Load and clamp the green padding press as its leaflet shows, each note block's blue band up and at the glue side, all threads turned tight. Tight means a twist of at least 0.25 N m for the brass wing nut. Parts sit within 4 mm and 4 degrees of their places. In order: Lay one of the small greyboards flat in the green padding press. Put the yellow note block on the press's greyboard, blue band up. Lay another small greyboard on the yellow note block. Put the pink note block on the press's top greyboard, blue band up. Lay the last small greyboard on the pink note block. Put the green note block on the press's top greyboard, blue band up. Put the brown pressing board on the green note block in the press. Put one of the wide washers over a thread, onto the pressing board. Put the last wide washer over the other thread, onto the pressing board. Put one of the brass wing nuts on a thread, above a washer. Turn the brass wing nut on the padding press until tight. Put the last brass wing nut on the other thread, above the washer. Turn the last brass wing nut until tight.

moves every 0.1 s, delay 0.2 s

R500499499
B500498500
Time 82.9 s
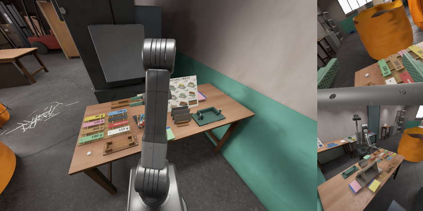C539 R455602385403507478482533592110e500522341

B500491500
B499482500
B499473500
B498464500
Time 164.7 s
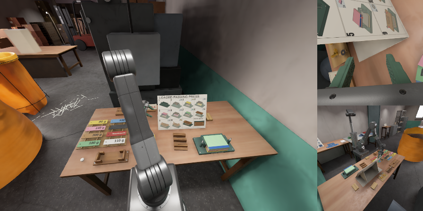C539 R487652412560577524472548417054e464532349

R482502513509526514500
R482503513507526515500
R482504513506526515500
R482503512506526515500
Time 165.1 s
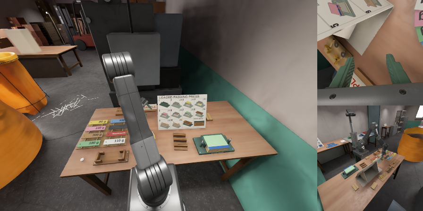C539 R479653418550585514434548443054e463535351

R481503513505526515500
R481504513503526515500
R480504513502526515500
R480504513501527516500
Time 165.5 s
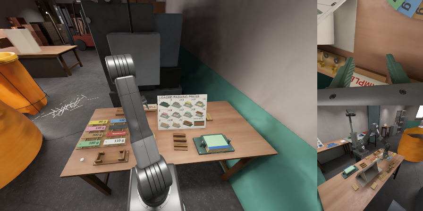C539 R470655424534594505409534478054e464538355

R480504514500526516500
R480504514499526516500
R479504514498526517500
R478504514496526517500
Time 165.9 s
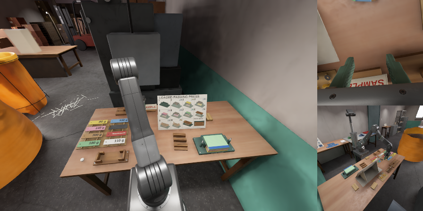C539 R462657430512599497402512517054e465542360

R479505515495525517500
R478505515494524517500
R478504515492524517500
R478504516491524518500
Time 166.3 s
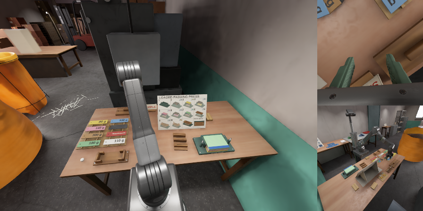C539 R452660437485599493416491553054e468547366

R478505516490523518500
R478505516489522518500
R477505516488521519500
R477505517487520519500
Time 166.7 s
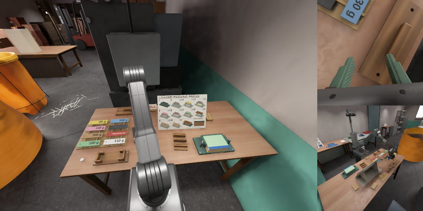C540 R442662444457590491444482581054e472555373

R478505517485519519500
R478505516485518519500
R482505513487514516500
R487503510491510512500
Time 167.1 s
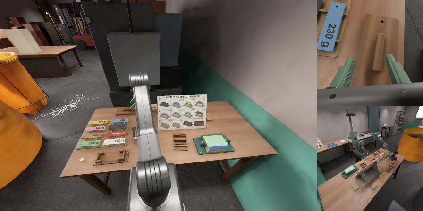C540 R431665453429570491479491597054e476569383

R493501505495505507500
hold
hold
hold
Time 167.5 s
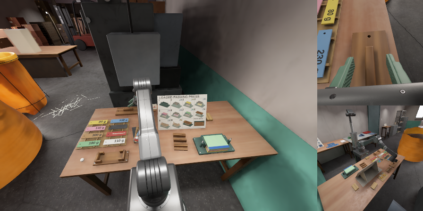C540 R426666457419558493492500600054e477575385

R501500499
hold
R501500498
R501500498
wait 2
